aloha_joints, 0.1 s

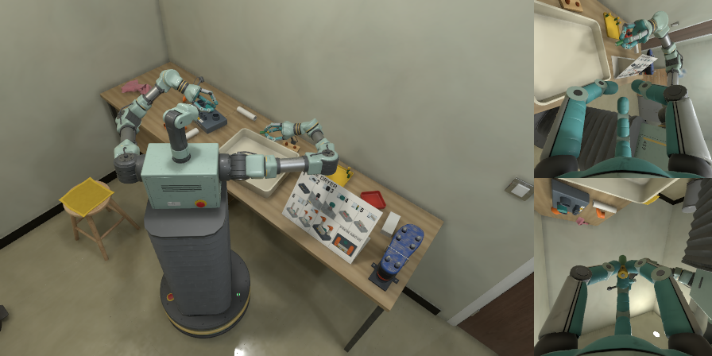R joints 35 90 -44 99 -41 72 4, 418 -363 296, 29 89 -36, -82 42 38, 8, tips 0 -12 146, 10 6 146, -10 6 146. L joints 79 18 -53 88 -89 88 -54, 467 -96 420, -27 -84 -47, 2 -49 87, 21, tips 0 22 145, 15 -8 144, -15 -8 144. Torso joints 411. Base. Camera -883 -228 1429, 66 -8 -75, -6 -100 5
[1.386, 0.306, -0.923, 1.538, -1.558, 1.541, -0.945, 0.15, 0.000, 0.022, 0.145, 0.015, -0.008, 0.144, -0.015, -0.008, 0.144, 0.606, 1.572, -0.773, 1.721, -0.708, 1.264, 0.072, 0.05, 0.000, -0.012, 0.146, 0.010, 0.006, 0.146, -0.010, 0.006, 0.146, 0.411, 0.000, 0.000, 0.000]

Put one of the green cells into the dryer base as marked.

[1.277, 0.263, -0.848, 1.561, -1.544, 1.458, -0.948, 0.24, 0.000, 0.025, 0.147, 0.021, -0.012, 0.147, -0.021, -0.012, 0.147, 0.605, 1.535, -0.757, 1.844, -0.482, 1.097, 0.161, 0.08, 0.000, 0.008, 0.133, -0.015, -0.010, 0.127, 0.013, -0.008, 0.128, 0.412, 0.000, 0.000, 0.000]
